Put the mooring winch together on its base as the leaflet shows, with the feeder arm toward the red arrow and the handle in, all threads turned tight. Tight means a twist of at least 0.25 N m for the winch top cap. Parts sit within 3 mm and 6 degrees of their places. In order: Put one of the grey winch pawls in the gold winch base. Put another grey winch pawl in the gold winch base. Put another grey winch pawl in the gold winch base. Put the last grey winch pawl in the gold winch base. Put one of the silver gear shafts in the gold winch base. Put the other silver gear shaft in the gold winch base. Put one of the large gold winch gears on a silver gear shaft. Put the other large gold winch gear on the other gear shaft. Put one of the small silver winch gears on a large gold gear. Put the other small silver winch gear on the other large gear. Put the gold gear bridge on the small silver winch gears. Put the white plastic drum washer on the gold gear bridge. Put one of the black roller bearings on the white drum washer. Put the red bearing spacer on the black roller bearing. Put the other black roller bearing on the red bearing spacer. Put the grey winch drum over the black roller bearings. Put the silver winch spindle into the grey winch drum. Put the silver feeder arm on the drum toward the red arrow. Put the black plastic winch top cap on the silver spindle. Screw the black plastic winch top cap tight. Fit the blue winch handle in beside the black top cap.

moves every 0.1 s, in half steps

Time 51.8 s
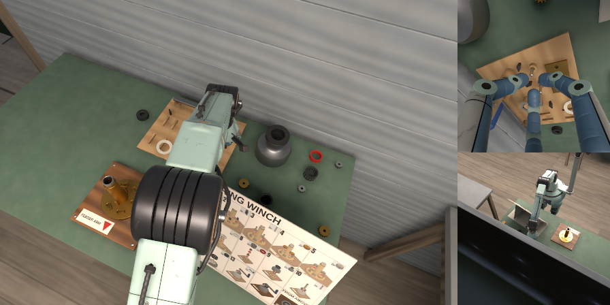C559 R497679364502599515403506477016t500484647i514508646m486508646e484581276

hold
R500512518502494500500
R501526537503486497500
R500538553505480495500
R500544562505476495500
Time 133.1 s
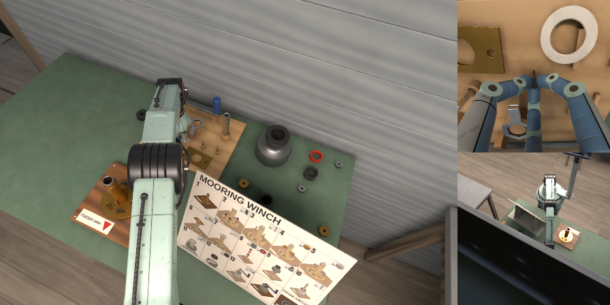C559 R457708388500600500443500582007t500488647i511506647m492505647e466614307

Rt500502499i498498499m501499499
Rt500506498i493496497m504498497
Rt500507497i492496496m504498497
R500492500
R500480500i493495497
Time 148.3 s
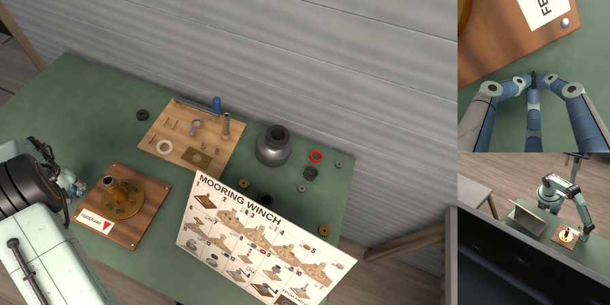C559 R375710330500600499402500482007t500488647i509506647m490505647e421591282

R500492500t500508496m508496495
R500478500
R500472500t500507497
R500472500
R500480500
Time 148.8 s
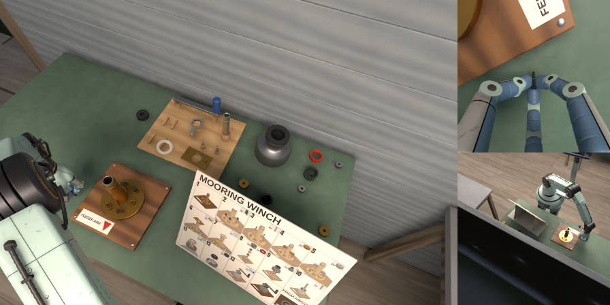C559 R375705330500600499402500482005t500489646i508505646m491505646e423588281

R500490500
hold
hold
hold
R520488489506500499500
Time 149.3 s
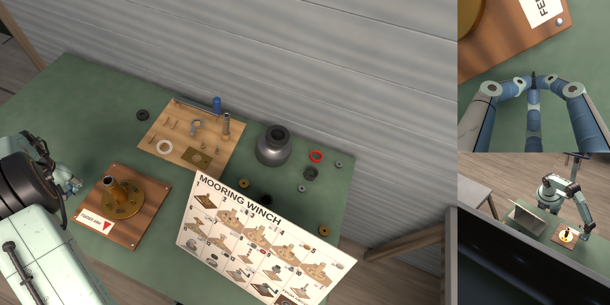C559 R375703329500600500402500482005t500489646i508505646m491505646e423587281

R542474478514498497500
R560462467518498496500
R571458461519500493500
R575460462521498493500
R575464462521498493500
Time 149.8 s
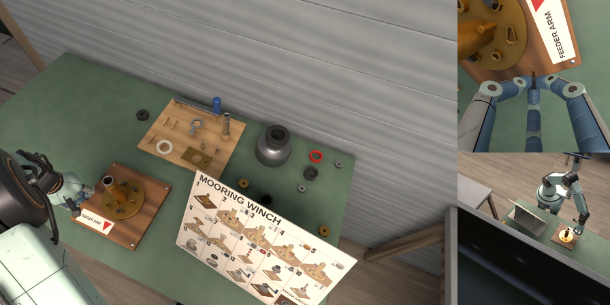C559 R393693320504598518402508481005t500490646i508505646m491505646e432568271

R572488467517500494500
R562514477515500494500i492493495
R539534493
R519540504
R508526506
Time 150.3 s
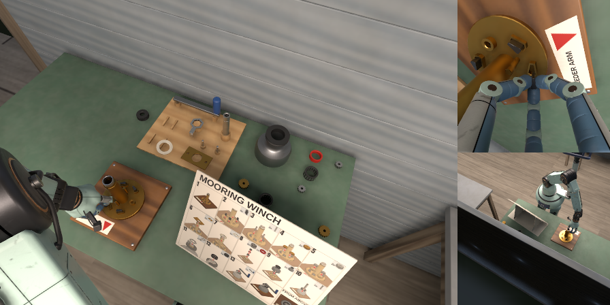C559 R405699317507596526402512482005t500489646i508505646m491505646e436564269

hold
R500500500
R500500500
hold
R502502501502498500500
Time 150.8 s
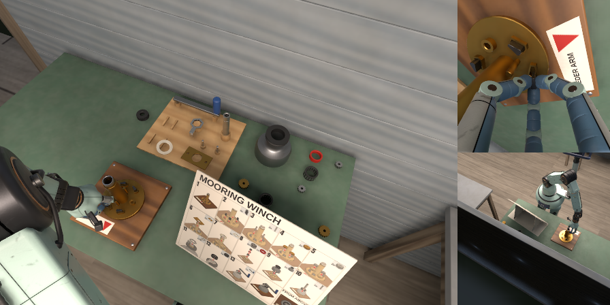C559 R405699317507596526402512482005t500489646i508505646m491505646e436565269

R503504503502498501500
R503506503502498501500
R500506502
R500506500
R500506500
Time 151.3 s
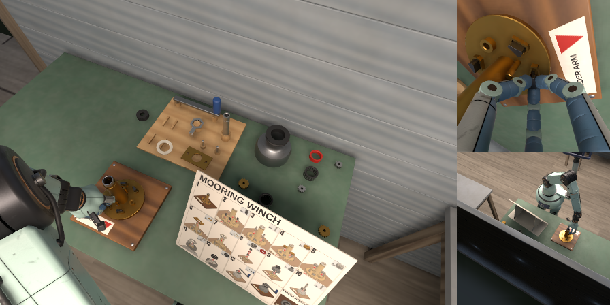C559 R406701318506596528403512481005t500489646i508505646m491505646e436566270

R501506498
R503504497498500499500
R501502498495502495500
R502502500492502494500
R499504502489504490500
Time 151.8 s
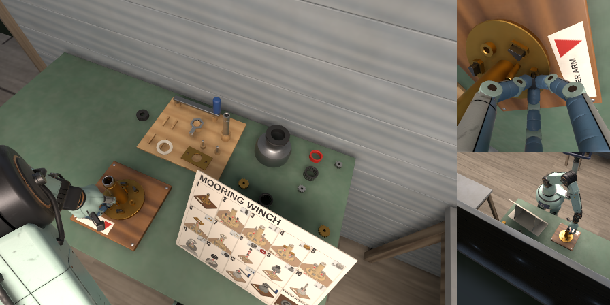C559 R406701317510597523403515481005t500489646i508505646m491505646e435567271

R497504505487504489500
R497504505487504489500
R497502505488504491500
R499500502490502494500
hold
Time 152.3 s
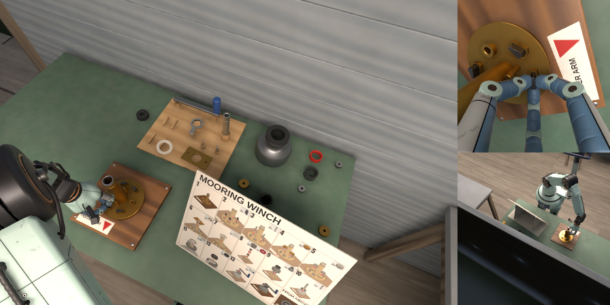C559 R406702318519597513404521482005t500489646i508505646m491505646e432571274

R500500500
hold
Rt500505498i494495497m506498497
Rt500502499i498498499m502499499
Rt500499500i501501500m499501500
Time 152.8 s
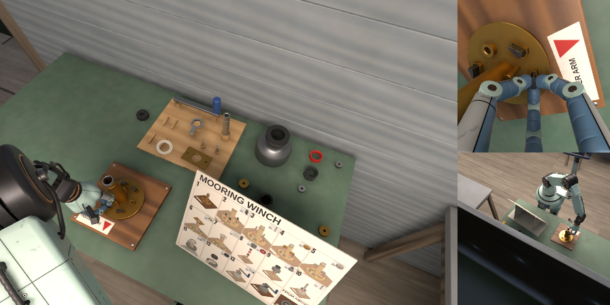C559 R406702318519597513404521482006t500489647i509506647m491505646e432571274

Rt500497500i502501500m498501500
Rm498501500
hold
hold
hold
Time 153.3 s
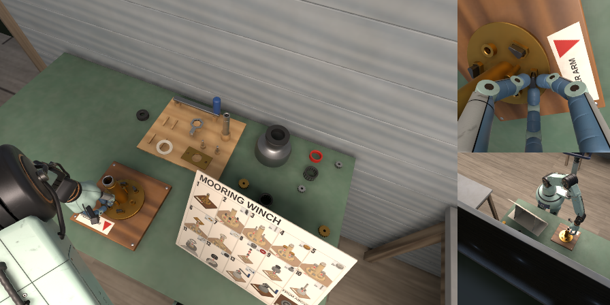C559 R406702318519597513404521482010t500486647i510506647m489506646e432571274

R490472492
R480442486
R473422488500504502500i501501500
R471414499500508502500
R477408524501514504500
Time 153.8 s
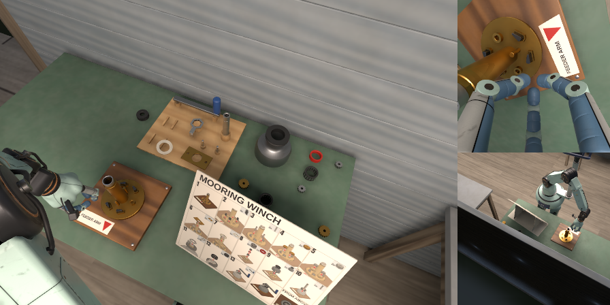C559 R400684317518598513403520487011t500486647i511507647m489506646e435563266

R491414549499520506500i501500500
R510424568499522506500
R526434574499524506500
R545448578500526508500
R560464578502526508500
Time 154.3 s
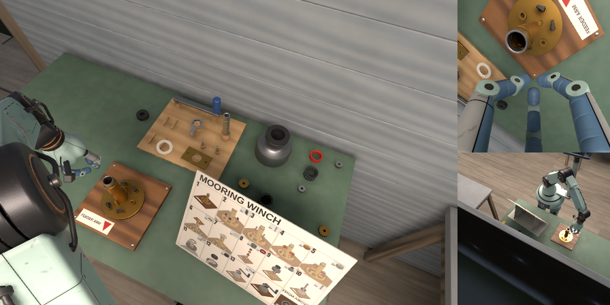C559 R406665336513599509401513509011t500486647i512507647m489506646e443561268

R568478579501524506500
R574486577501524506500
R577492572499524506500
R579494572499522504500
R580498569501522504500
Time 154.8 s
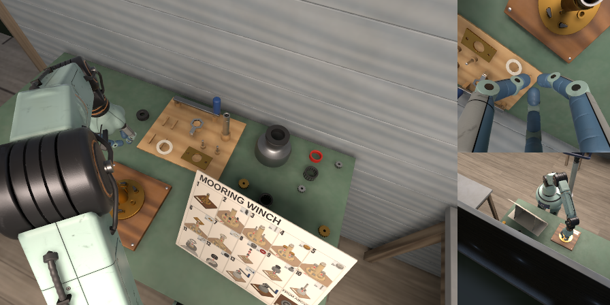C559 R427662356510599506405507531011t500486647i512507647m489506646e452565278

R580500569501522504500
R582502569501522504500
R582506567501522506500
R583510565499522506500
R585516562499524504500
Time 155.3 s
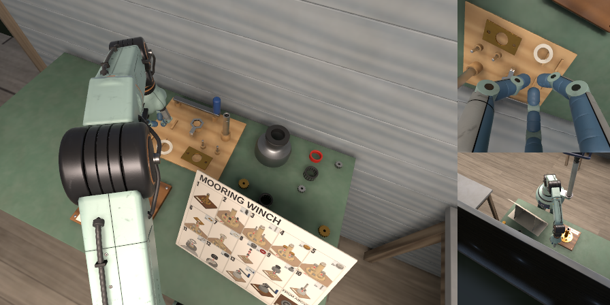C559 R450664375505600503414503551011t500486647i512507647m489506646e462575289

R587526556499526504500
R587536547499526504500
R581550528499524504500
R574566509499524504500
R567578497499522504500
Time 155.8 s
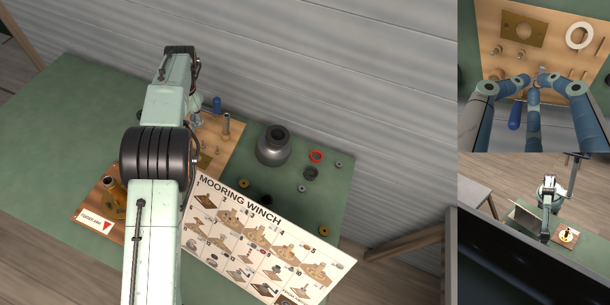C559 R472678382501600500428501570011t500486647i512507647m489506646e473589298

R555582491499520502500
R535570492500514502500
R516556496
R504530499
hold
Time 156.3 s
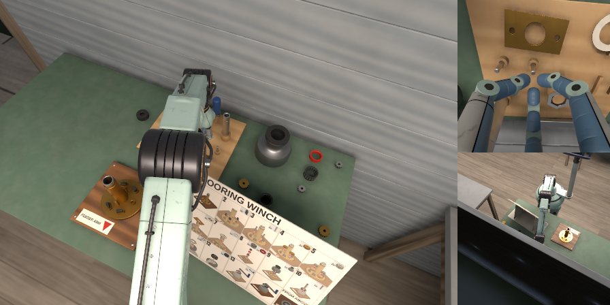C559 R479692381500600500434500575011t500486647i512507647m489506646e477594301

R500500498
R500500500
R500504500t500497500i503502500m497502501
R500522500
R500540500m497502500
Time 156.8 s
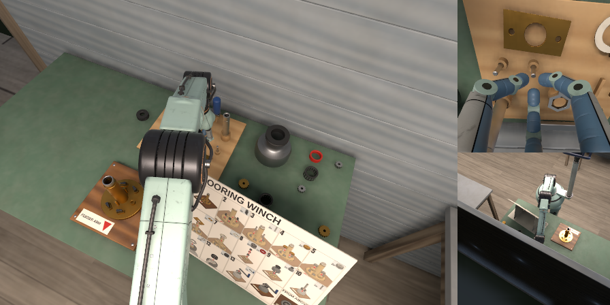C559 R479696381500600500434500575016t500484647i514508647m486508647e477595301

R500544502498502499500
R500538502
R500522500500500500500
hold
hold
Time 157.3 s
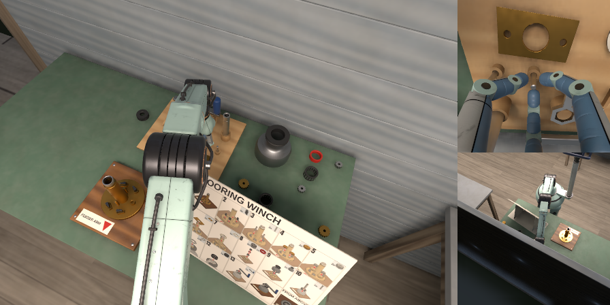C559 R479702381500600500435501576018t500483647i515509647m485508646e477600303

hold
Rt500505500i495497500m504498500
hold
Rt500505500i495497500m504498500
Rt500505500i495497499m504498500
Rt500505500i495497499m504498500
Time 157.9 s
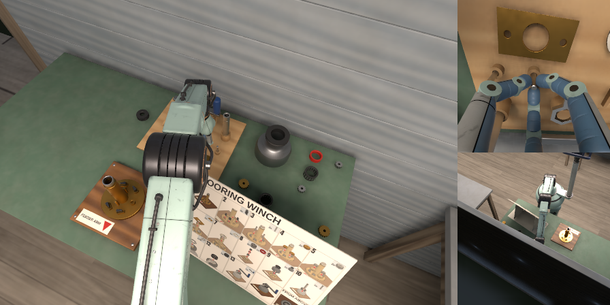C559 R479702381500600500435500576008t500489647i510506647m489506647e477600303

Rt500505500i495497500m504497500
Rt500502498i497498498m503498498
Rt500505496i493495495m507496495
R500500500t500507495i491495493m509495494
R500486500i492495495
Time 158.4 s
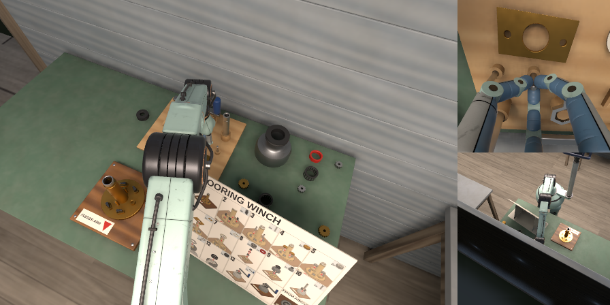C559 R479702381500600499435501576004t500491646i508504646m491505646e477600303

R500472500t500506497m507496496
R500468500i492496496
R500472500
R500484500
hold
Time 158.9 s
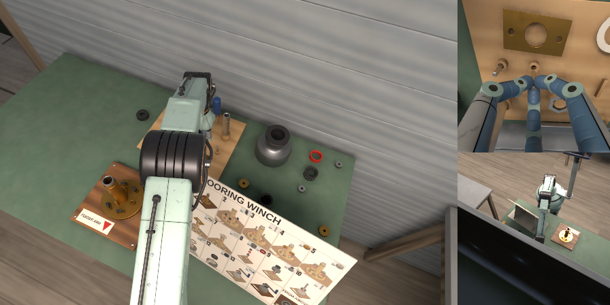C559 R479695381500600500435500576004t500491646i508505646m491506646e477596302

R500500500
hold
R497498497
R485492479500496502500
R468484460502490501500
R454476443502486501500
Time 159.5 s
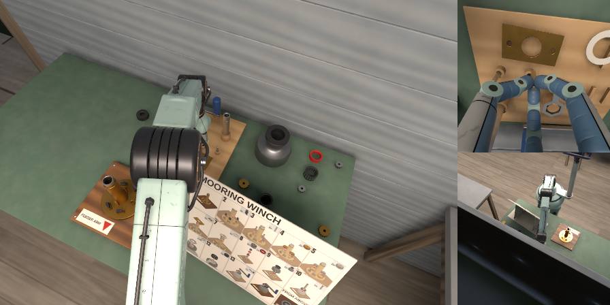C559 R474693375499600501431499572004t500491646i508505646m491506646e476590299

R445474431501484504500
R441474425501484506500
R441474425501484504500
R439476424501484504500
R439480426501484504500
